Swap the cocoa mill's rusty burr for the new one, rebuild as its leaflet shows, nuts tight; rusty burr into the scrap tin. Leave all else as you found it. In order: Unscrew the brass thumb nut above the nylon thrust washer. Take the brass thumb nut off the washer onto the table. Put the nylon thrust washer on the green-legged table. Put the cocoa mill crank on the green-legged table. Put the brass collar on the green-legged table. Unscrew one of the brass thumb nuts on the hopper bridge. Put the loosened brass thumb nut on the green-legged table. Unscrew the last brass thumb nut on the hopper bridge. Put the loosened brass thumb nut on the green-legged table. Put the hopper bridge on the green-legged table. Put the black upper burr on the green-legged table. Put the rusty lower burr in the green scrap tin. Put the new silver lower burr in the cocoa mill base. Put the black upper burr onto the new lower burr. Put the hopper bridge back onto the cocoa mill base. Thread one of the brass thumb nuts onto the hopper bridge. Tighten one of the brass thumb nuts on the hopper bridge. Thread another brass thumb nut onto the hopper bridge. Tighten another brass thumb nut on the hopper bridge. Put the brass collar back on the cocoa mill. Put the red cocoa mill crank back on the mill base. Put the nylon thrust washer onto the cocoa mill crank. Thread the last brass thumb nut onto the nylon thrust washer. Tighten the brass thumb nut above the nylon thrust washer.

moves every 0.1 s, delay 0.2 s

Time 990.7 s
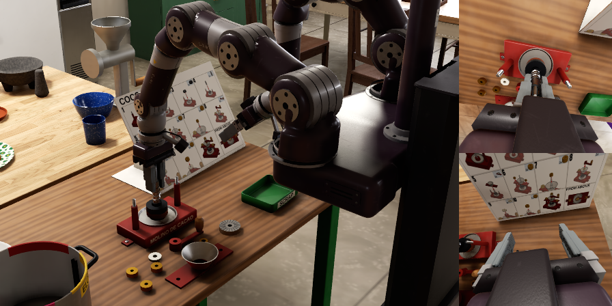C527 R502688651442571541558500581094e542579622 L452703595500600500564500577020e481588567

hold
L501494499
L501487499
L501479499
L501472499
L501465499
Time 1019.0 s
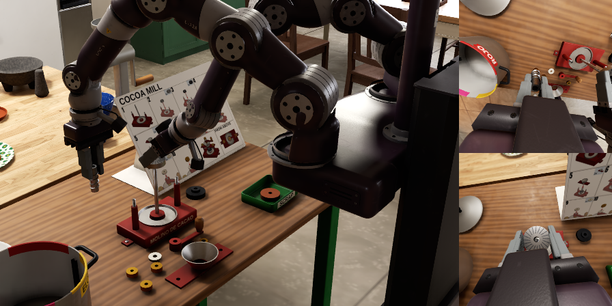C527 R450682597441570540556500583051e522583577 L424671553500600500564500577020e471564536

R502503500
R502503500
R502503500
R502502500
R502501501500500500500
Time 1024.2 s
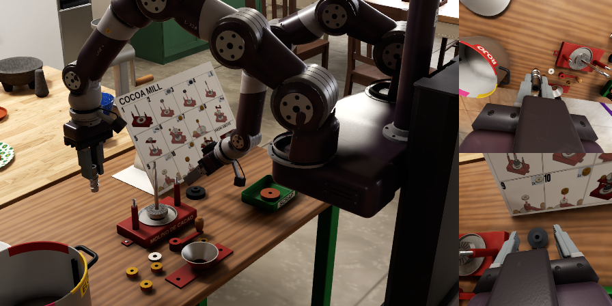C527 R475716636441571539555500583072e528609607 L424671553500600500564500577020e471564536

hold
hold
hold
hold
R500499500
hold
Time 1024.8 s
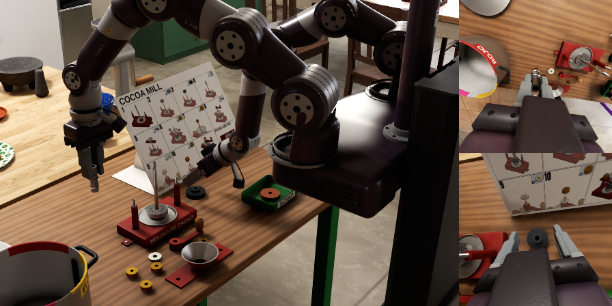C527 R475717636441571539555500583072e528610607 L424671553500600500564500577020e471564536

hold
hold
R499509501
R496519502
R498523502
R499522502
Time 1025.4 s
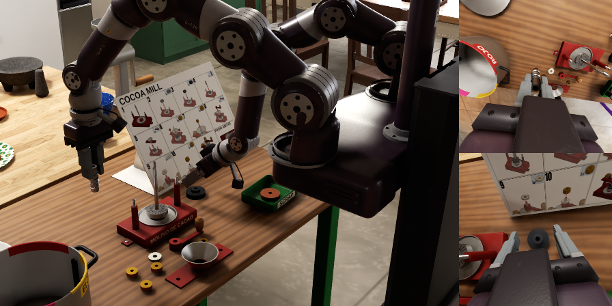C527 R474718636441571539555500583072e527612607 L424670553500600500564500577020e471564536

R501515501
R502506500
hold
hold
hold
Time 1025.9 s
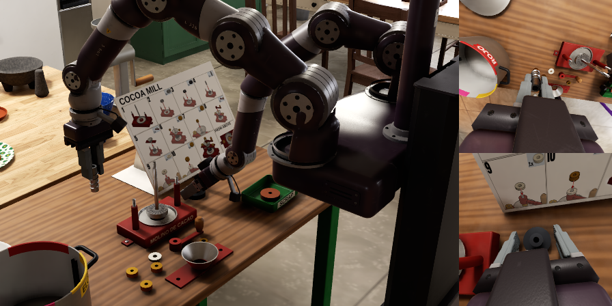C527 R472728637441571539555500583072e528622607 L424671553500600500564500577020e471564536

R501500500500500500467
hold
hold
hold
hold
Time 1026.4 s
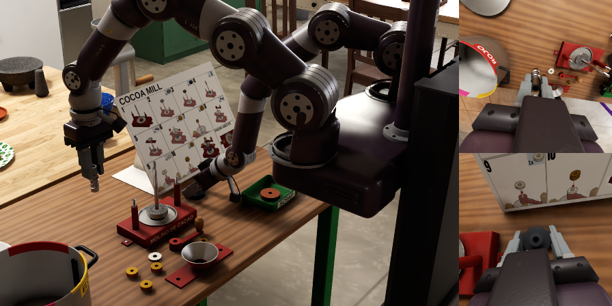C527 R472728637441571539555500583055e528622607 L424671553500600500564500577020e471564536

hold
R502488500
R501476500
R500462500
R500452500
R499447499
R497447497
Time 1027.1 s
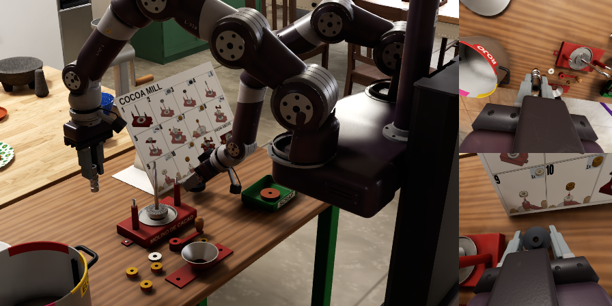C527 R473719637441571539555500583055e527612607 L424671553500600500564500577020e471564536

R492450490
R488454481
R483460473
R479467466
R477473461
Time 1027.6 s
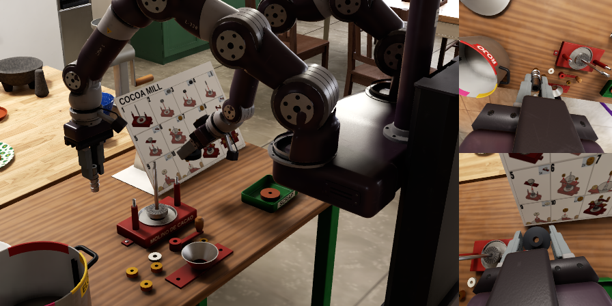C527 R470692632441571539555500583055e529587602 L424671553500600500564500577020e471564536

R476477459
R476479459
R478482460
R481487465
R485494472
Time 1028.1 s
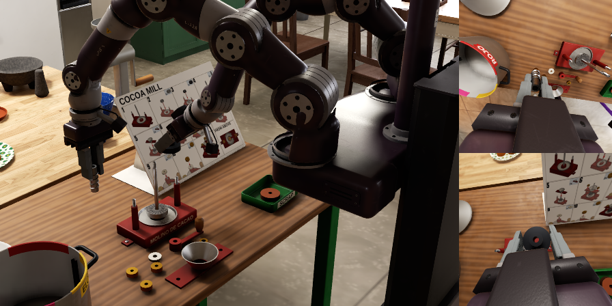C527 R457678611442571540556500583055e526578587 L424671553500600500564500577020e471564536

R491502482
R496507490
R499504496
hold
hold
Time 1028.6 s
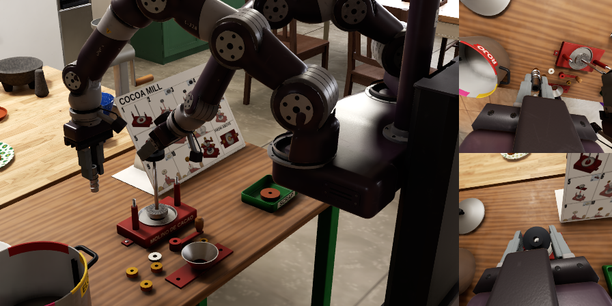C527 R449678598441571540556500583055e523580578 L424671553500600500564500577020e471564536

hold
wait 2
R502499500
R503500500
R505501499
R504502499
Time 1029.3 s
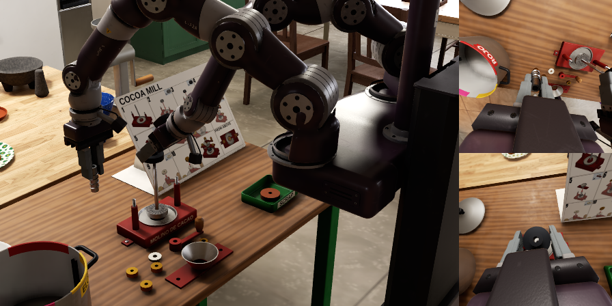C527 R449678598441571539555500583055e523581578 L424671553500600500564500577020e471564536

R503503500
R503503500
R502503500
R502503500
R502503500
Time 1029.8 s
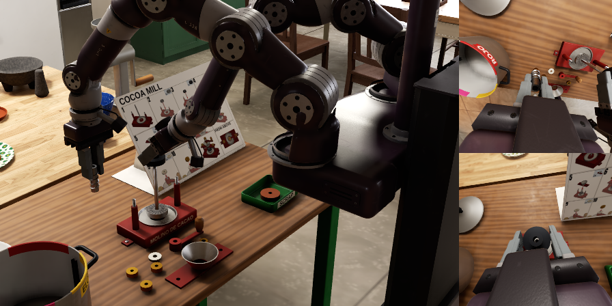C527 R450680597441571539555500583055e523582578 L424671553500600500564500577020e471564536

R502503500
R502503500
R502503500
R503503500
R503504500
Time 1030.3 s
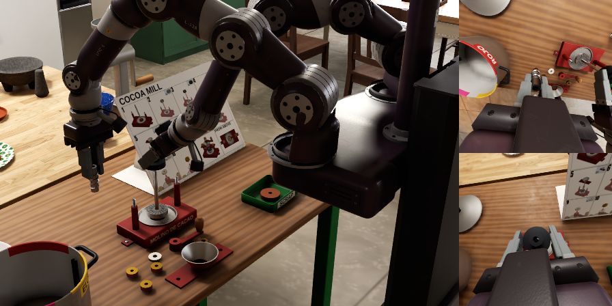C527 R450683597441571539555500583055e522584578 L424671553500600500564500577020e471564536

R502503500
hold
R502499500
R502498500
hold
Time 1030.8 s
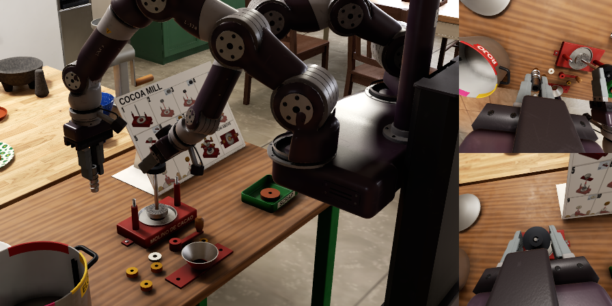C527 R450685597441571539555500583055e521586578 L424671553500600500564500577020e471564536

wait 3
R503498500
hold
hold
R503507500
R503517500
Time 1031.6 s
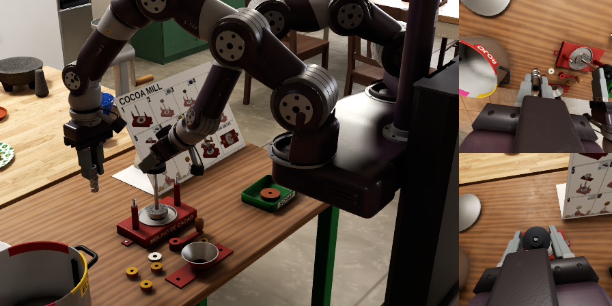C527 R450685597441570539555500583055e522586577 L424671553500600500564500577020e471564536

R503527501
R503534501
R503538500
R504537500
R504531501
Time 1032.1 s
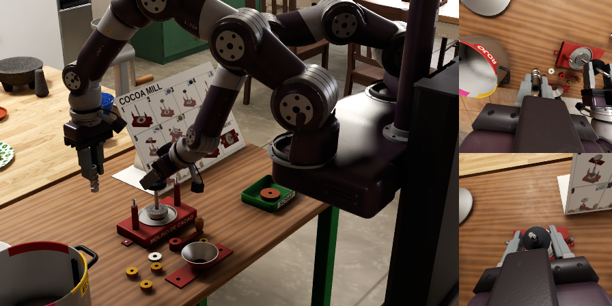C527 R450699597441571540556500583055e520597577 L424671553500600500564500577020e471564536

R504525500
R504518500
R504511500
R504505501
hold
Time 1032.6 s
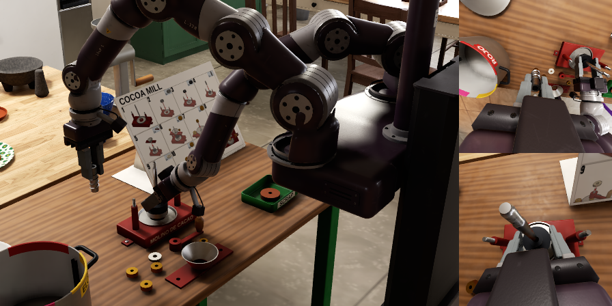C527 R450714597441570539555500583055e519613577 L424671553500600500564500577020e471564536

hold
R502498500500500500500
hold
hold
hold
R502499500500500500515
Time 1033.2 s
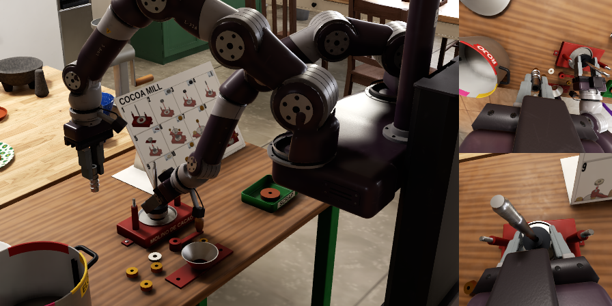C527 R450715597441570539555500583055e519614577 L424671553500600500564500577020e471564536

hold
hold
hold
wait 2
R508490497 L508499509
R515479493 L515499519
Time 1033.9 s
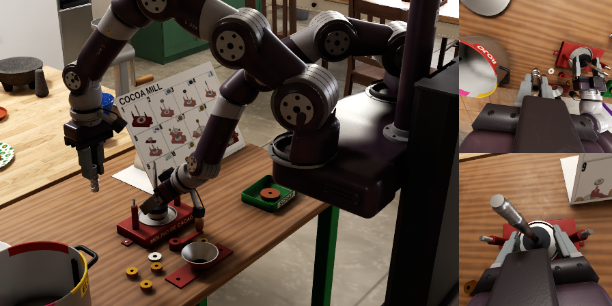C527 R450715597441571539555500583070e519614577 L424671553500600500564500577020e471564536

R520468490500501500500 L523498530
R524463491 L529499538
R526469504 L531499542
R528478521 L531499543501500500500
R530485534500501500500 L530500542
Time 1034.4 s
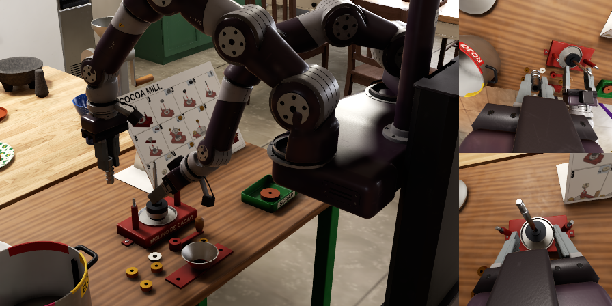C527 R458702593441571539555500583070e521599574 L432671565500600499564501577020e476563543

R531489542 L529500541
R533491545500502500500 L526499536
R534490545 L522499529
R534490544 L517499520
R533490544501501500500 L512499514
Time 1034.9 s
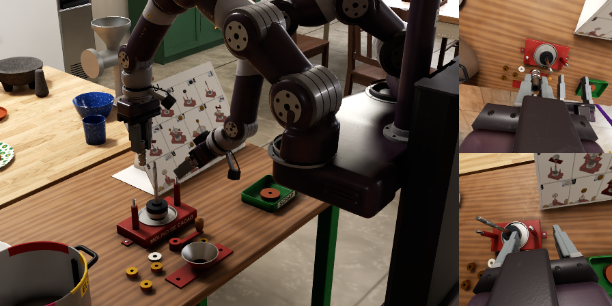C527 R474694611441571539556501583070e527587587 L447671588499600499564501577020e485564556

R532491544501502500500 L506499507
R533491544
R532490544
R531491542
R526493534501502500500
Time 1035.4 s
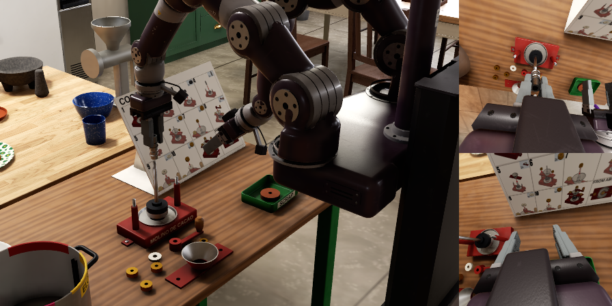C527 R491689636442571540558501582070e536581608 L452671595500600500564500577020e488564560

R519495523
R510496511
R503498503
hold
hold
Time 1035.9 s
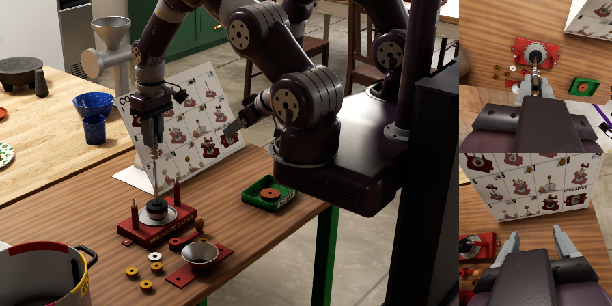C527 R503686652442570541559501581070e545578621 L452671595500600500564500577020e487564560

hold
hold
hold
R500499498
hold
L500499498
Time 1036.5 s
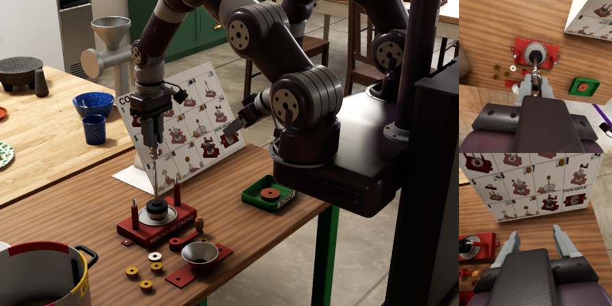C527 R503686652443570542559500581070e545578621 L452671595500600500564500577020e487564560

hold
hold
L501500500
L501502499
L501503499
L501504499
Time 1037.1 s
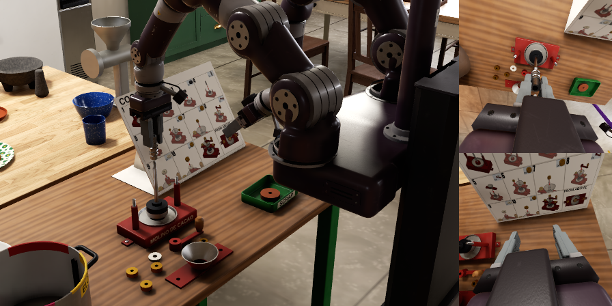C527 R503686652443570542559500581070e545578621 L452672595500600500564500577020e487565560

L501504499
L501503499
L501503499
L501504499
L501504499
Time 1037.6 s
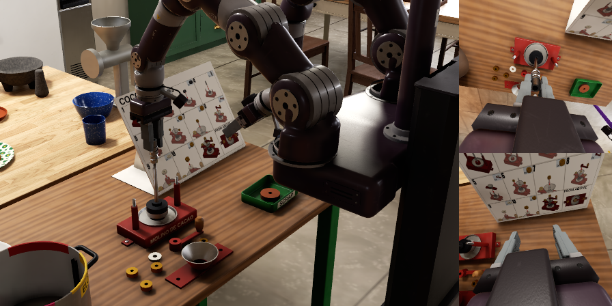C527 R503686652443570542559500581070e545578621 L452674595500600500564500577020e487566560

L501503499
L501503499
L501504499
L501504499
L501504499
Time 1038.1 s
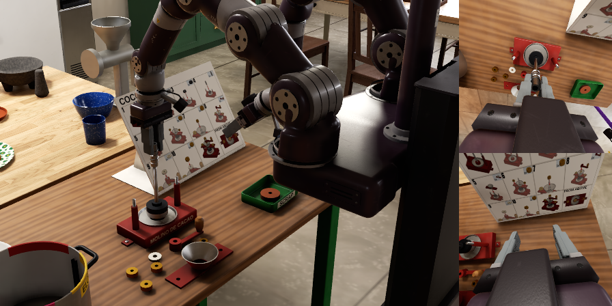C527 R503686652443570542559500581070e545578621 L452677594500600500564500577020e486568561

L501503499
hold
hold
hold
L501509499
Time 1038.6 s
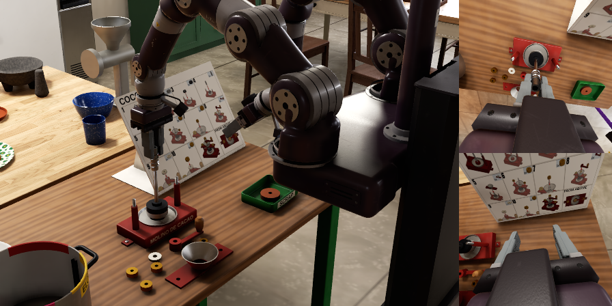C527 R503686652443570542559500581070e545578621 L452679594500600500564500577020e486569562

L501521499
L500531499
L501537499
L501536499
L501531499
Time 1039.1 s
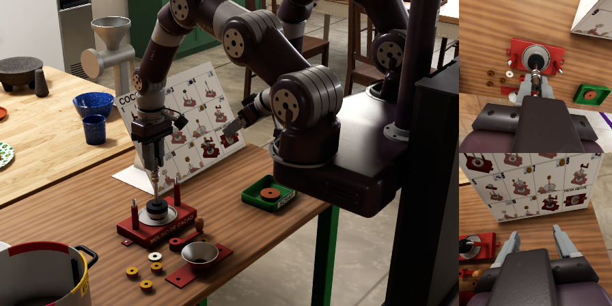C527 R503686652443570542559500581070e545578621 L452690594500600500564500577020e484576564

R501499499 L501521499
L501512499
L501505499
L501501499
hold
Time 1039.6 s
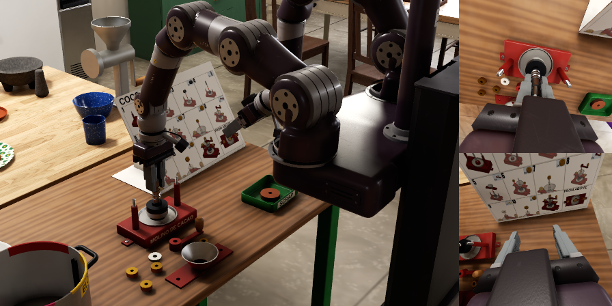C527 R503686652443570542559500581070e545578621 L452703595500600500564500577020e481588566

hold
L501500499500500500514
hold
hold
hold
hold
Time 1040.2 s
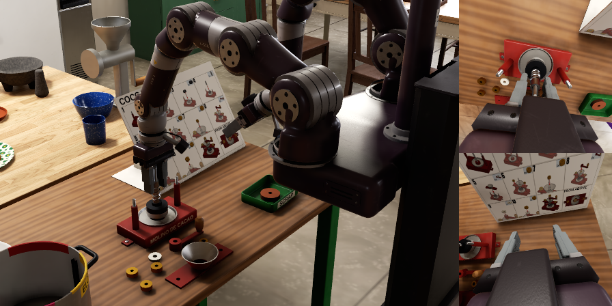C527 R503686652443570542559500581070e545578621 L452703594500600500564500577034e481588566

hold
L501490499
L503483497
L508488489500502500500
L514498481500504500540
L520506471500505500540
L524512464500506500540
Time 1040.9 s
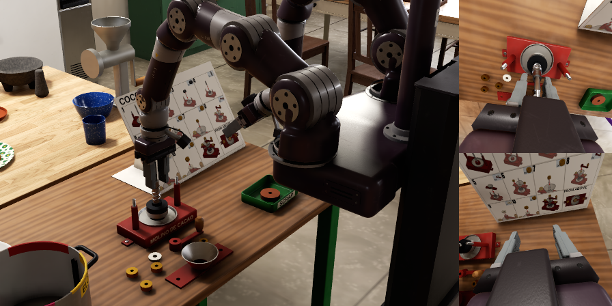C527 R503686652443570542559500581070e545578621 L454699591500600500566500575037e482583565

L527514461500506500520
L528515460499506500500
L528515460499507500500
L528515460500507499500
L528514461500506499500
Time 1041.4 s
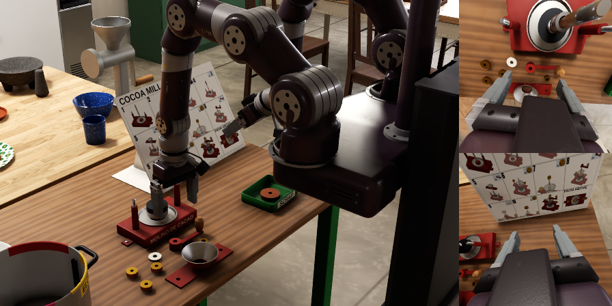C527 R503686652443570542559500581070e545578621 L468706572499600500574501567094e482580561

L526514463500506500500
L520511470499505500500
L515507479499503500500
L509503489500502500500
hold
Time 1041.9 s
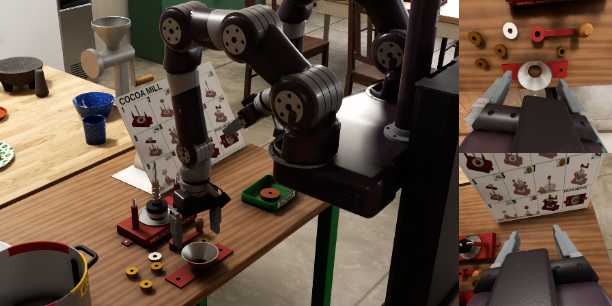C527 R503686652443570542559500581070e545578621 L481713553500600500581500559094e479586556

Le494502507
hold
hold
hold
L501506500
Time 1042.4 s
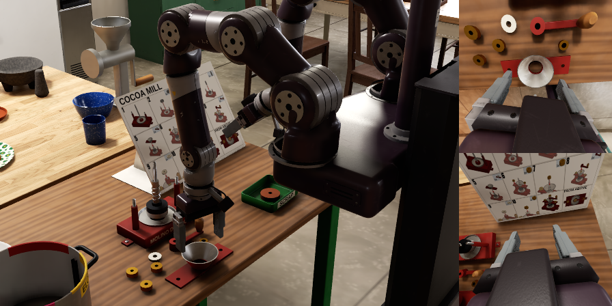C527 R503686652443570542559500581070e545578621 L483714552500600500582500558094e478587556

L501512500
L500514500
L500513500
L501511499
L501508499
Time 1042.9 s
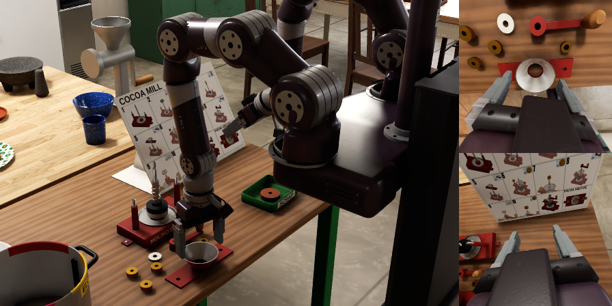C527 R503686652443570542559500581070e545578621 L483719552500600500582500558094e477592557

L501507499
L501507499
L501504500
hold
hold
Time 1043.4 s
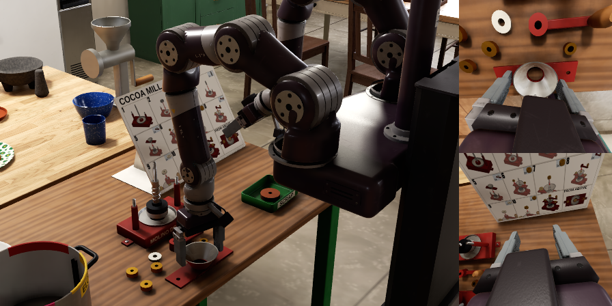C527 R503686652443570542559500581070e545578621 L483724552500600500582500558094e477597557

hold
L501499499500499500477
hold
hold
hold
hold
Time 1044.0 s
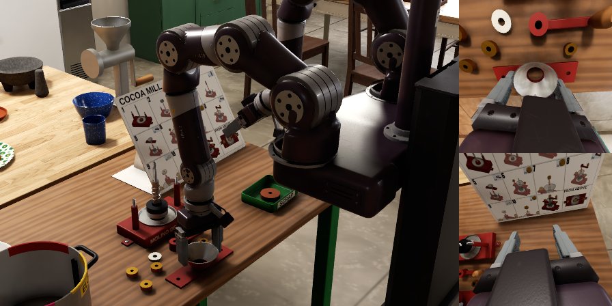C527 R503686652443570542559500581070e545578621 L483724552500600500581500558085e477597557

hold
L500492500
L500482500
L500473501
L499466504
L495463510
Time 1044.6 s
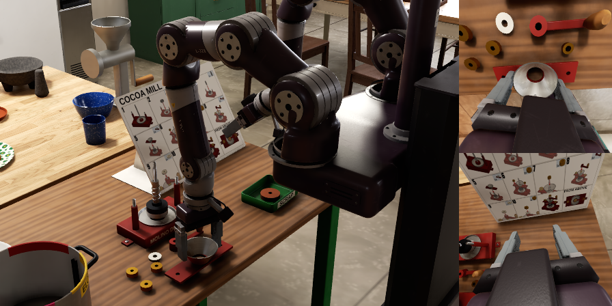C527 R502686652443570542559500581070e545578621 L483719552500600500581500558085e477594557

L490464517
L484464526
L481464532
L479464534
L479464534
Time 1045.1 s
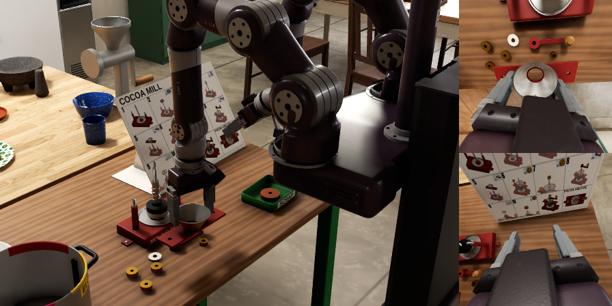C527 R503686652443570542559500581070e545578621 L477700561500600500581500558085e482575556

L479464535
L479465534
L480468532
L480473529
L479481527
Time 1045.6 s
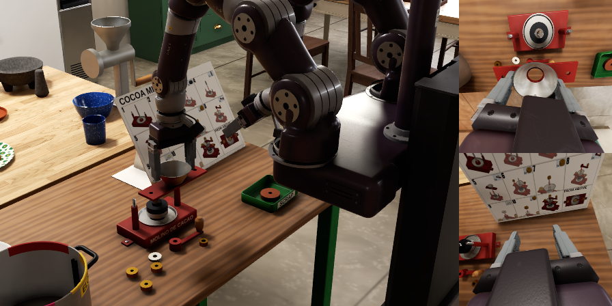C527 R503686652443570542559500581070e545578621 L465681580500600500581500558085e489563557

L479489524
L482496518501499501500
L486502512
L492513506
L498524502
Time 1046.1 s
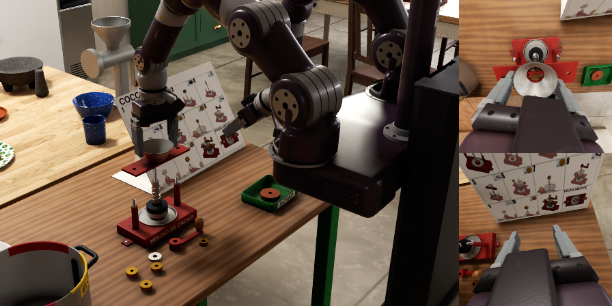C527 R503686652443570542559500581070e545578621 L453675593500600500581500559085e488565560

L500530500
L501531499
L501525499
L502517499
L502508498
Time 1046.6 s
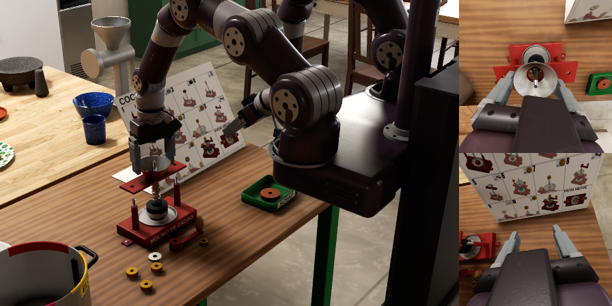C527 R503686652443570542559500581070e545578621 L452689595500600500581500559085e484576563

hold
hold
hold
hold
hold
L501500500
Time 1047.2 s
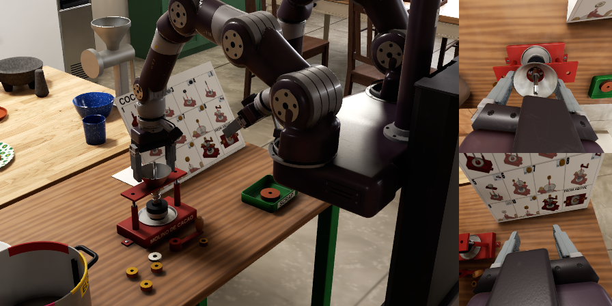C527 R503686652443570542559500581070e545578621 L452693594500600500581500559085e483580564

L502503500500501500500
L502504499
L501503499
L501502499
L501503499
L501503500
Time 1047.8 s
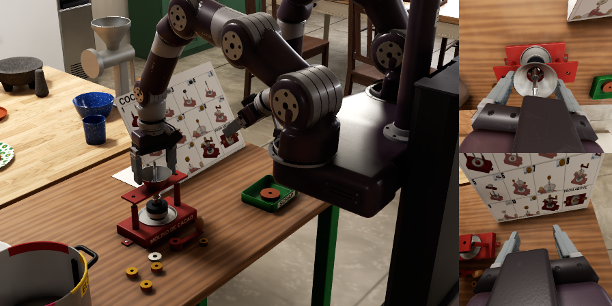C527 R503686652443570542559500581070e545578621 L452695594500600500581500558085e482582565

L501503500
L501503499
L500504499
L500504499
L501503499
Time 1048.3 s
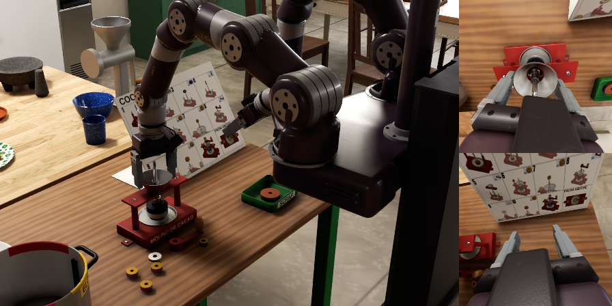C527 R503686652443570542559500581070e545578621 L452698595500600500581500558085e482584565

L501503499
L501503499
hold
L501498499
hold
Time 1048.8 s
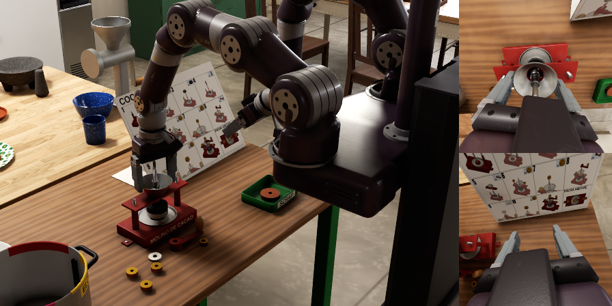C527 R503686652443570542559500581070e545578621 L452701594500600500581500558085e481586566

hold
hold
hold
hold
L501499500500500500510
hold
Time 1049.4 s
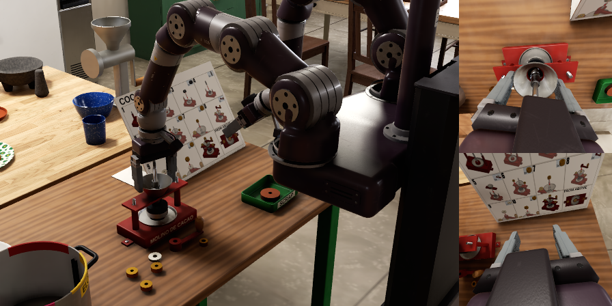C527 R503686652443570542559500581070e545578621 L452701594500600500581500558085e481586566

L501499499
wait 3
L502489498
L504479496500499500460
L510475487500498500460
L516476477500496500460
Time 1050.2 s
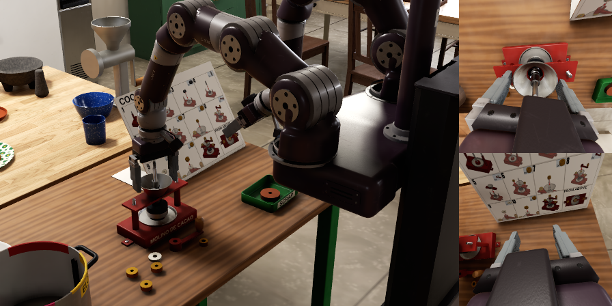C527 R503686652443570542559500581070e545578621 L452699594500600500581500558094e482585565

L512486468500495500485
L504500461499494500500
L495514459499494499500
L489524460500495499500
L487529461500495500500
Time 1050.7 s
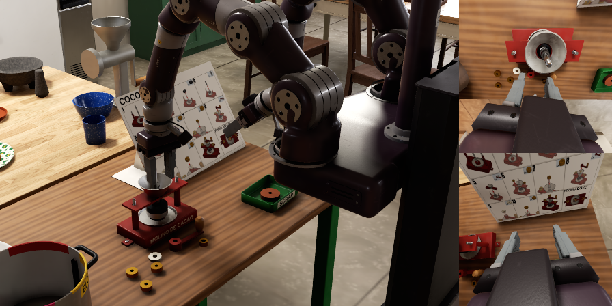C527 R503686652442570542559500581070e545578621 L457691581499600500576500565043e483572559

L486530461499495501500
L486531461499495501500
L487530462500495500500
L486529462500495501500
L486528464500496501500
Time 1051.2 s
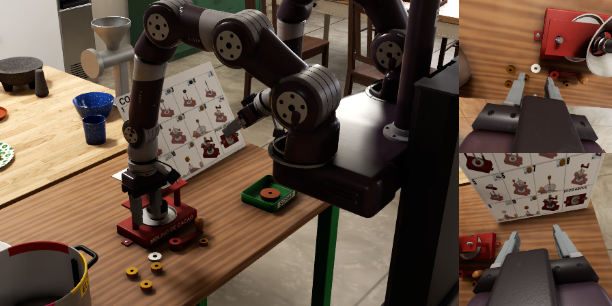C527 R503686652443570542559500581070e545578621 L450707559500600500570500572043e471583548

L489523471499497501500
L493516479499498501500
L497507490
L500501497
hold
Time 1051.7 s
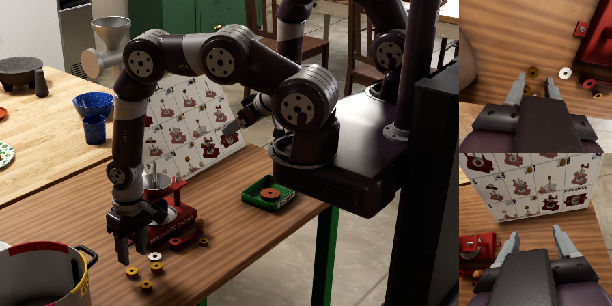C527 R502686651443570542559500581070e545578621 L444720542500600500564500576043e463596536

hold
hold
L500508500
L500516501
L500518501
